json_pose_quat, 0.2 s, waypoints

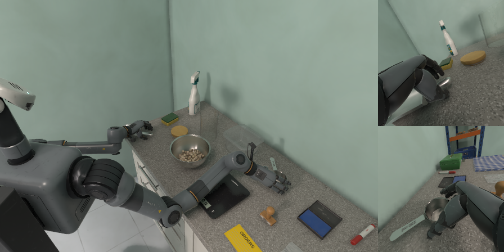R 415 -811 53, 52 -53 -67, -69 -72 3, 96, tips 17 -13 122, 29 106 123, 6 107 125, -18 107 121. L 639 -142 36, 41 -35 -84, -85 19 -49, 42, tips 17 -18 124, 26 -76 124, 6 -76 125, -15 -76 121. Camera -339 -554 874, 78 14 -61, 17 -98 0
{"right": {"position": [0.415, -0.811, 0.053], "rotation": [0.167, 0.849, -0.335, 0.373], "gripper": 0.096, "thumb": [0.017, -0.013, 0.122], "index": [0.029, 0.106, 0.123], "middle": [0.006, 0.107, 0.125], "ring": [-0.018, 0.107, 0.121]}, "left": {"position": [0.639, -0.142, 0.036], "rotation": [0.063, -0.575, 0.769, -0.271], "gripper": 0.042, "thumb": [0.017, -0.018, 0.124], "index": [0.026, -0.076, 0.124], "middle": [0.006, -0.076, 0.125], "ring": [-0.015, -0.076, 0.121]}}

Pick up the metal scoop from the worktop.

{"right": {"position": [0.417, -0.813, 0.050], "rotation": [0.167, 0.849, -0.335, 0.374]}, "left": {"position": [0.641, -0.144, 0.031], "rotation": [0.063, -0.575, 0.769, -0.272], "thumb": [0.017, -0.017, 0.123], "ring": [-0.015, -0.077, 0.121]}}
